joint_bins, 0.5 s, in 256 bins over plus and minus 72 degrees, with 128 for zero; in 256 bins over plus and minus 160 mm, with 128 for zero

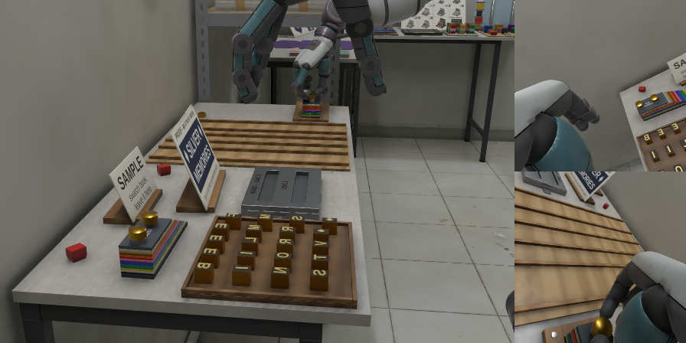R joints 109 83 -98 102 112 -43 -45, 637 -475 65, 2 0 -100, 65 76 2, 12, tips 24 34 133, 26 78 135, 9 55 93. L joints 61 95 -24 127 72 -70 50, 580 468 291, 0 0 -100, -98 -20 0, 119, tips 22 14 152, 30 -130 154, 6 -130 154. Torso joints 442. Base. Camera 545 1114 415, 14 -93 -34, -99 -15 0

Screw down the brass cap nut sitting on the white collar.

128 133 127 142 84 141 198 0 129 133 127 129 124 126 128 127 125 128 128 128 128 128 128 128 255 128 128 128 128 128 128 128 128 128 128 128 128 128
